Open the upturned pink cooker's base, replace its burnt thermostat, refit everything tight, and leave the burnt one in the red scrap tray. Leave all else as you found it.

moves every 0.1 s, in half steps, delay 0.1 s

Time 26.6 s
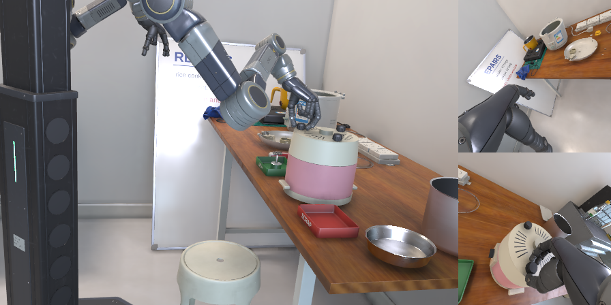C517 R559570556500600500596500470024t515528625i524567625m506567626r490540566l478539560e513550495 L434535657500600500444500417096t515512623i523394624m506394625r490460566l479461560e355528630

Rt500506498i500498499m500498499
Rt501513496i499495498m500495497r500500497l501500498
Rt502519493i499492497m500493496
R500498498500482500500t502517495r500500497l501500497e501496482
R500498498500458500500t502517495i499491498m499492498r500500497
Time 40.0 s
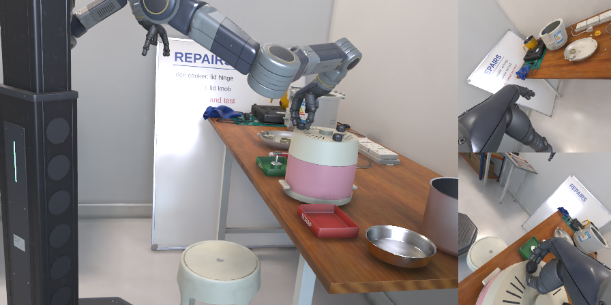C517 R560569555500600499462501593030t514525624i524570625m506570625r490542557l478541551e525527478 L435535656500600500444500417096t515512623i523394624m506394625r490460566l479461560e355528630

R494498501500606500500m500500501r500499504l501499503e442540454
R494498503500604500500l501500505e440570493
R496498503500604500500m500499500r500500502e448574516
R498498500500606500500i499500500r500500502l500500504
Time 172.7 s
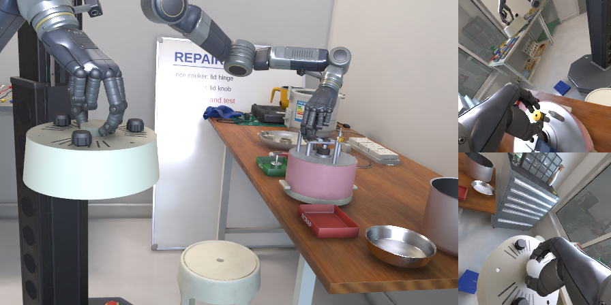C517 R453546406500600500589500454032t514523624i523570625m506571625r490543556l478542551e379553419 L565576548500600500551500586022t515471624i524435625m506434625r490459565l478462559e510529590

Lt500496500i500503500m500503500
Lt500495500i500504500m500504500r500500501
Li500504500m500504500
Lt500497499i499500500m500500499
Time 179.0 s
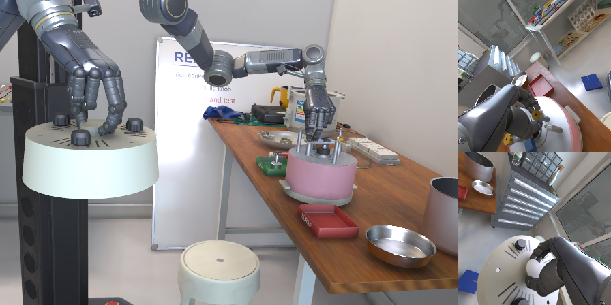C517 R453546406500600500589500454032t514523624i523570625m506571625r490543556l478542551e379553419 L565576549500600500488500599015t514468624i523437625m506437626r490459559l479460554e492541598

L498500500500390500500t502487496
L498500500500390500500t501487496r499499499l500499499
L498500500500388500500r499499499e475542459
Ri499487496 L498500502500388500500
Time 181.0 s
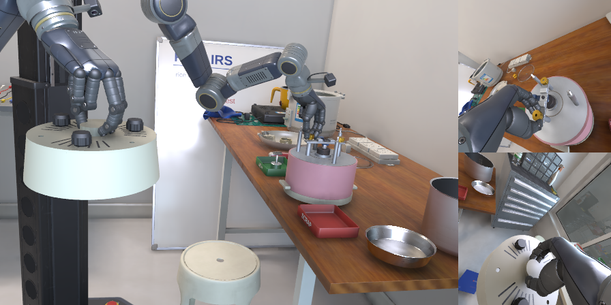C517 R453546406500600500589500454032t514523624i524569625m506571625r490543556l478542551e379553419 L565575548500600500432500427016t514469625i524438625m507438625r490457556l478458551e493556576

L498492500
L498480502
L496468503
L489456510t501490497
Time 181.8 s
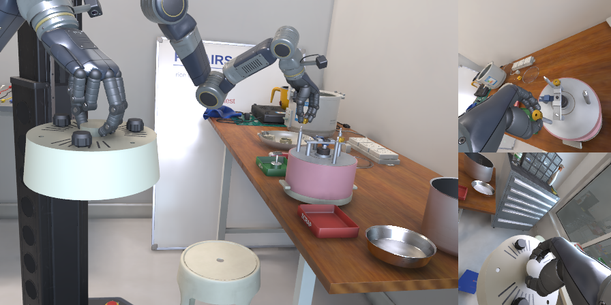C517 R453546406500600500589500455032t514523624i524569625m506571625r490543556l478542551e379553419 L559565555501600500429501430016t515468624i524438625m507438625r490457556l478458551e492554580

L438538570500514502500t500489497i499504499m499507498
L455562551500512502500t501487496m499508497e384550457
L471584533500508500500t501486496i499505499e388554404
Rt504527492i498487497 L484594517500506500500i499505498e404546367
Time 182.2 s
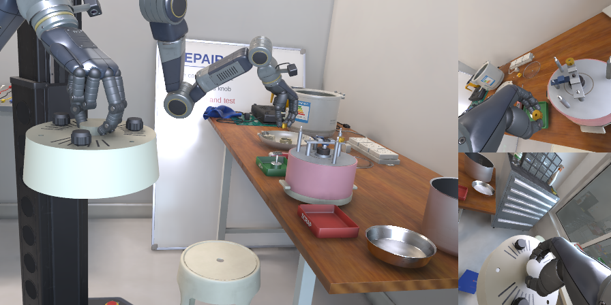C517 R453546406500600500589500454032t514523624i524569625m506571625r490543556l478542551e379553419 L547575569500600500422500437015t515468624i524438625m506438626r490457556l478458551e468564579

L491598509502504500500e426528360
L491602509502504500500
L489604510
L492600511500502500500e465496445
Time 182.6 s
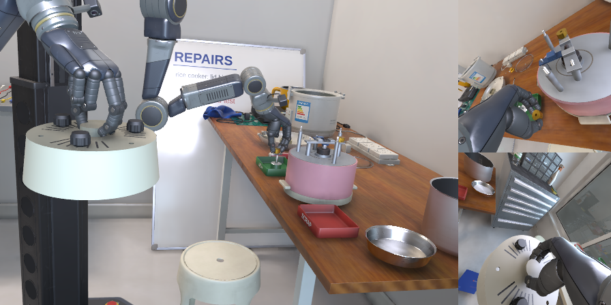C517 R453546406500600500589500454032t515524624i524570625m506571625r490543556l478542551e379553419 L545594570500600500420500440015t515468624i524438625m506438626r490457556l478458551e451571552

L493594509500504500500e475496471
L495576505e484496486
L496554503
L498530502
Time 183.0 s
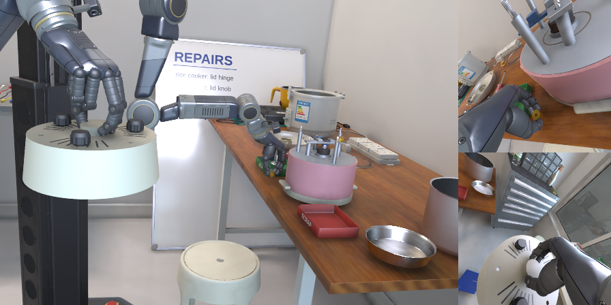C517 R453546406500600500589500454032t515524624i524570625m506571625r490543556l478542551e379553419 L544615572500600500419500442015t515468624i524438625m506438626r490457556l478458551e445570543

L498516502t500491497i500503499m500507497
L500508502
hold
Lm500506498
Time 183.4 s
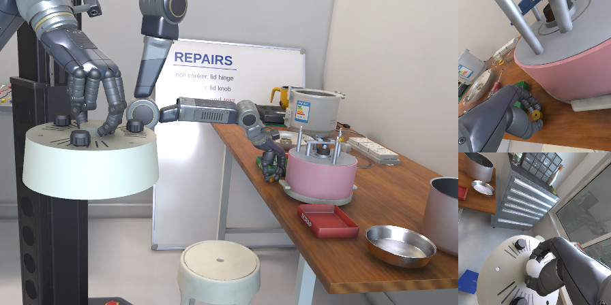C517 R453546406500600500589500454032t515524624i524570625m506571625r490543556l478542551e379553419 L544619572500600500419500441015t515469624i524438625m506438625r490457556l478458551e445569543

hold
hold
Lt500495499i500501500m500503499
Lt500501500i500501500m500501500
Lt500502500i500499500m500499500
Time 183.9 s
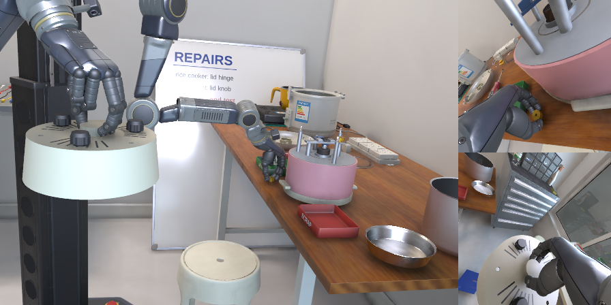C517 R453546406500600500589500454032t515524624i524570625m506571625r490543556l478542551e379553419 L544619572500600500419500441016t515469624i524438625m506438626r490457556l478458551e445570543

Lt500502500i500497500m500497500
Lt500503500i500495500m500496500
Lt500503500i500497500m500496500
Rt502526492 Li500498500m500496500r500500503l501502502
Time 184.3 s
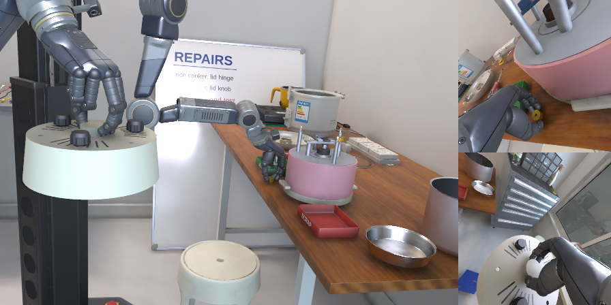C517 R453546406500600500589500454032t515524624i524570625m506571625r490543556l478542551e379553419 L544619572500600500419500441022t515472624i524435625m506435626r490457556l478458551e445570543

Lr500501504l501502503
Li500499500r501503504l500502505
Lr500501505
L498496500r500501505l500500502
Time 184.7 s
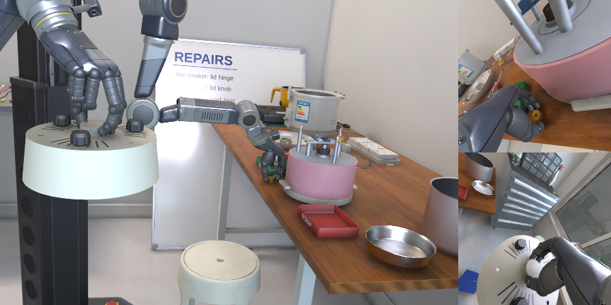C517 R453546406500600500589500454032t515523624i524570625m506571625r490543556l478542551e379553419 L544619572500600500419500441027t515474624i524433625m506431626r490459560l478461554e445570543

L498488500r500500504l501500502
L498472502500502500500
L500452502500504500500r500500502l501500502
L504430499500514500500r500500501l500500502
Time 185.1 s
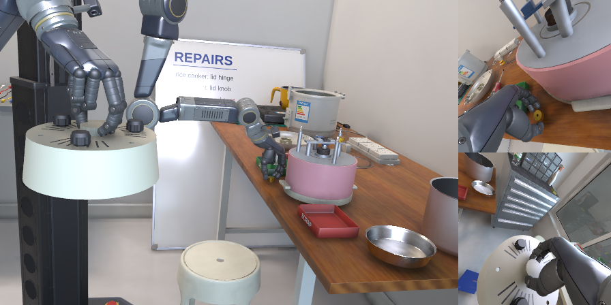C517 R453546406500600500589500454032t515523624i524570625m506571625r490543556l478542551e379553419 L544616572500600500419500442027t515474624i524433625m506431626r490460565l479461558e445569543

L508410497500530500500
L510398496500540500500
L512394496500544500500t500501500
L517396493500550500500
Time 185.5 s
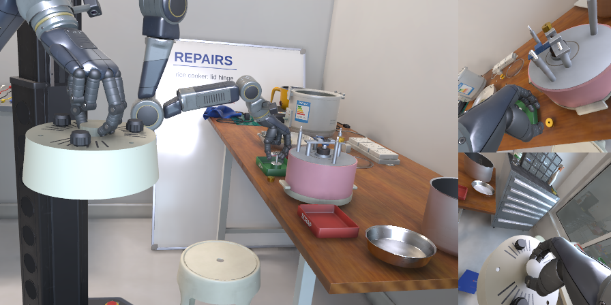C517 R453546406500600500589500454032t515523624i524570625m506571625r490543556l478542551e379553419 L545597571500600501409500458027t515474624i524433625m506431626r490460566l478461559e448570548

L525398492498556500500e569494592
L538406486498566500500
L555420479500578502500
L574440470500588502500
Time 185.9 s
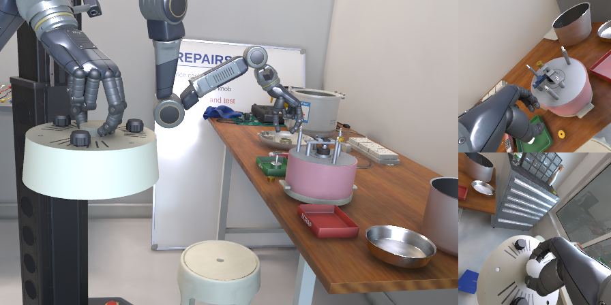C517 R453546406500600500589500454032t515523624i524570625m506571625r490543556l478542551e379553419 L551575569501600501400501500028t514475624i524433625m506431626r490460566l478461559e463569566

L588460466498592500500
L593478463498590500500
L593492461498586500500
L586500464498580498500
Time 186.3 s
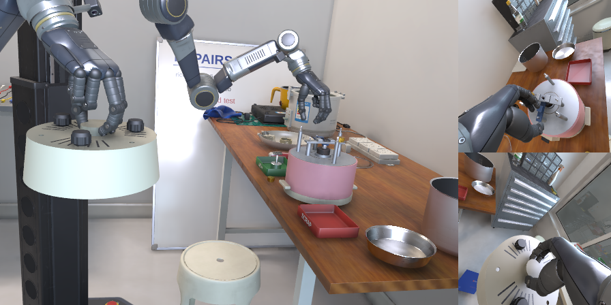C517 R453546406500600500589500454032t515523624i524570625m506571625r490543556l478542551e379553419 L569566561499600501422499563028t514475624i524433625m506431626r490460566l478461559e487554585

L576502470498570498500
L565504474498558498500
L540508484498536498500
L515510494500516498500
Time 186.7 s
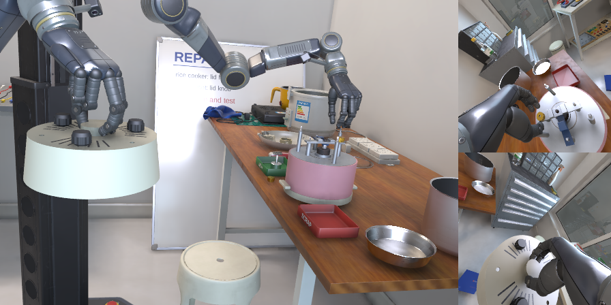C517 R453546406500600500589500454032t515523624i524570625m506571625r490543556l478542551e379553419 L587566554500600500466500594028t514475624i524433625m506431626r490460566l478461559e508536584

L500508500
hold
hold
hold
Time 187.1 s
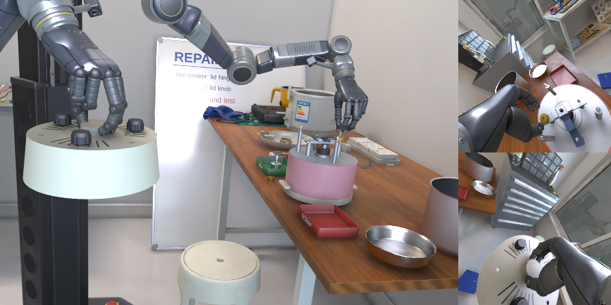C517 R453546406500600500589500454032t515523624i524570625m506571625r490543556l478542551e378553419 L589568553500600500473500596028t514475624i524433625m506431626r490460566l478461559e511534583

hold
L498504500
L498508500
L498520500
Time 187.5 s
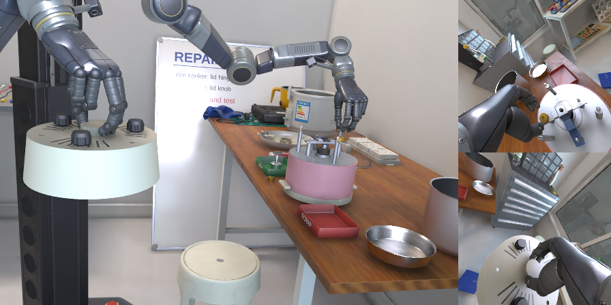C517 R453546406500600500589500454032t515523624i524570625m506571625r490543556l478542551e378553419 L589568553500600500473500596028t514475624i524433625m506431626r490460566l478461559e511534583

L498532500
L496530501
L498522500e498502502
L498512500
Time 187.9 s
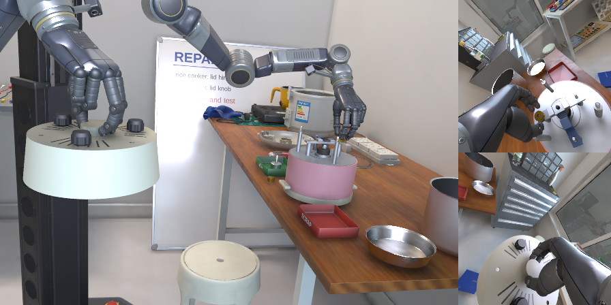C517 R453546406500600500589500454032t515523624i524570625m506571625r490543556l478542551e378553419 L589575553500600500473500596028t514475624i524433625m506431626r490460566l478461559e510536582

Rt501526492 L498506502
hold
hold
hold
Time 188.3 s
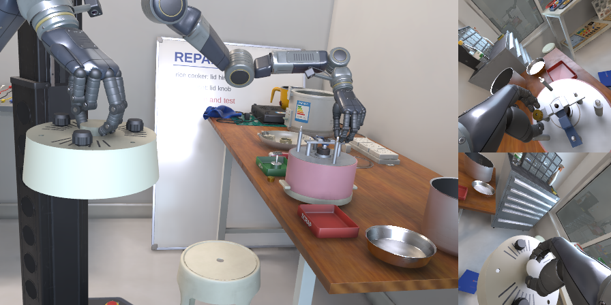C517 R453546406500600500589500454032t514524624i524569625m506571625r490543556l478542551e379553419 L589576554500600500473500596028t514475624i524433625m506431626r490460566l478461559e510536582

hold
hold
L496496501
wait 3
Lt501495500i499503500m500506499
hold
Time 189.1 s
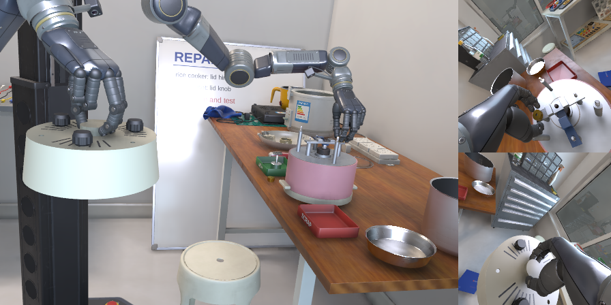C517 R453546406500600500589500454032t513524624i524569625m506571625r490543556l478542551e379553419 L589576554500600500473500596028t514475624i524433625m506431626r490460566l478461559e510536582

Lt500495500i500503501m500506500
Rt504526492 Lt500496500i500503500m500504500
Lt500497500i500504500m500499500
Lt501492498i499504499m500505498
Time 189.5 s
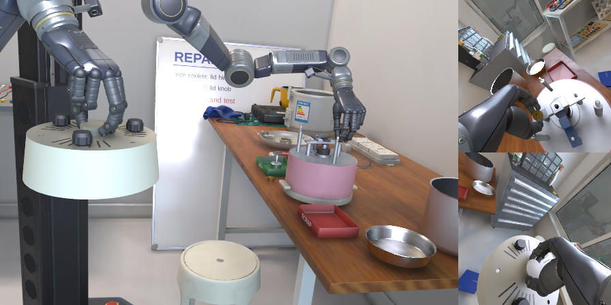C517 R453546406500600500589500454032t514524624i524569625m506571625r490543556l478542551e379553419 L589576553500600500473500596018t515470625i524436625m506437626r490460566l478461559e510536582

L498498500t503474490i498512496m499514494r500500497l501500498
Lt503470487i498514495m499516493
L498498500500488500500t503474489i498512495m499513494r500500497l501500497
L498496500500466500500t502475490i498513496m499514494r500500497
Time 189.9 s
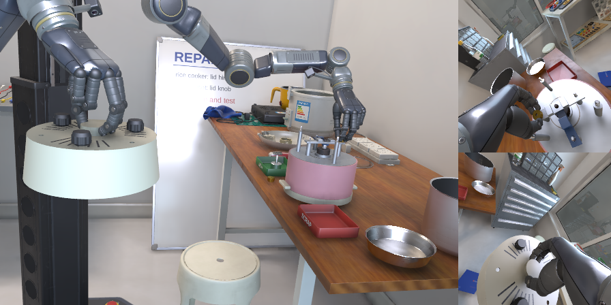C517 R453546406500600500589500454032t514523624i524570625m506571625r490543556l478542551e379553419 L589576554500600500472500596014t516467624i524438625m506438625r490460564l479461558e510536582

L496498501500440500500t502477491i498511496r500500497l501500498
L496498501500416500500t501478492m500513495r500500497l500500498
L496498501500402500500t501480493i499510497m501511496r500500497l500500498
L498498500500398500500t502479492m500512495l500500498
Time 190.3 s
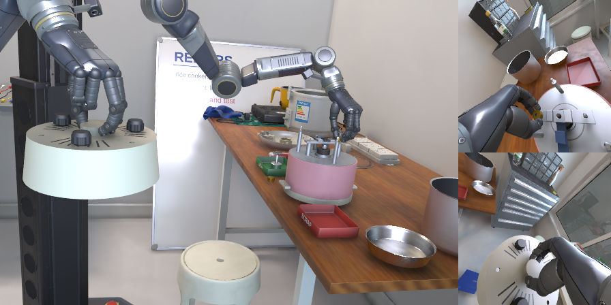C517 R453546406500600500589500454032t514523624i524570625m506571625r490543556l478542551e379553419 L589576553500600500429500570014t515467624i523438625m506438625r490460560l479461555e501546583

L498498500500398500500t502478491m500513494r500499497l500499498
L498498500500400500500
L498498500500400500500t502480493l500499499e503512465
L498498500502398500500i498509497m499512495r499499499l500499499
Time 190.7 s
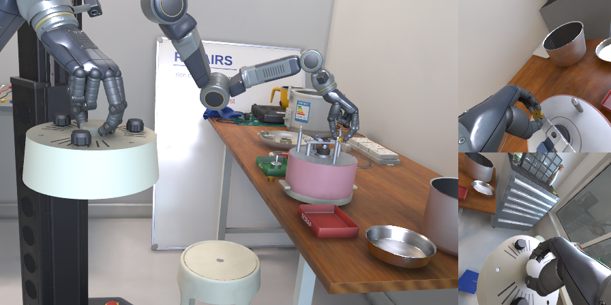C517 R453546406500600500589500454032t514523624i524570625m506571625r490543556l478542551e379553419 L588576553500600500400500502014t514467624i525439625m507438625r490459557l479460552e494555577

L498498500502408500500t503481493i498508497l500499499
L498498500500426500500t503482494r500499499l500499499
L498496502500452500500t502485495i498506498m499510496r500498499
L498496502502478500500t502488496i498505499m499508497
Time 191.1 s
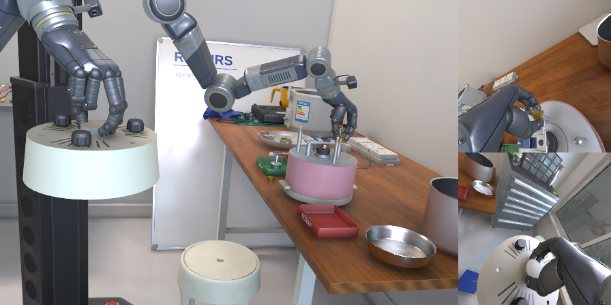C517 R453546406500600500589500454032t514523624i524570625m506571625r490543556l478542551e378553419 L589576553500600500417500444014t514467624i524439625m507438625r490458556l478458551e498554569

Lt502487496
Lt502486495i499506498m500509496
Lt502485495
L498498502498502500500t501492498i499503499m500505498
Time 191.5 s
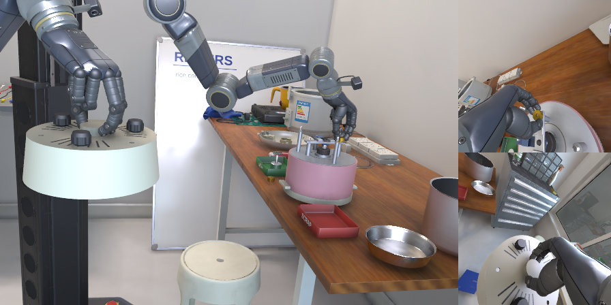C517 R453546406500600500589500454032t514523624i524570625m506571625r490543556l478542551e378553419 L589576553500600501420501440015t515468624i524438625m506438625r490457556l478458551e500553567

L498498502498506500500t499500500i499500500m499500500
L498496502500518500500t500501500i500498500m499498500e496500515
L498494502500532500500t500502500i500497500m500497500
L498492502500552500500
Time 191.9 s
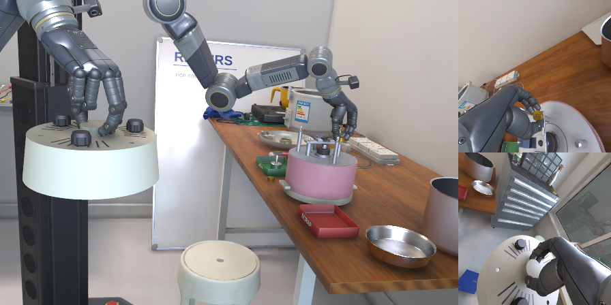C517 R453546406500600500589500454032t514523624i524570625m506571625r490543556l478542551e378553419 L589576553500600500415500448019t515470624i524437625m506436625r490457556l478458551e499554569

L498490500500574500500
L498492500500588500500
L498496502498592500500r500502504l500502504e490490540
L498498502498592500500r500501504l500501503
